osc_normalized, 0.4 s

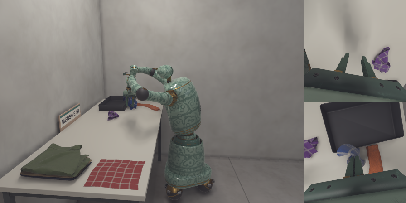R 595 -141 986, 29 -9 -95, 5 -99 11, 2. L 483 244 930, 8 -1 -100, 99 -9 8, 38. Base. Camera -15 2018 1436, 16 -95 -25, -99 -17 0

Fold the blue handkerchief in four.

[0.205, -0.347, -0.001, -0.040, -0.036, 0.000, 0.98, 0.000, 0.000, 0.000, 0.000, 0.000, 0.000, 0.31, 0.000, 0.000, 0.000]
